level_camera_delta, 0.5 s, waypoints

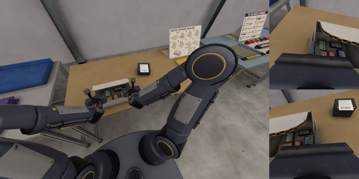R -46 504 420, -26 49 83, 96 6 26, 2. L -254 505 350, -31 49 82, 92 -6 39, 2. Base. Head -18 52. Camera 622, 0 79 61, 100 0 0

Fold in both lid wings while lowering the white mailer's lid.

R500501500500500500498 L502495493500500500520 B500500500
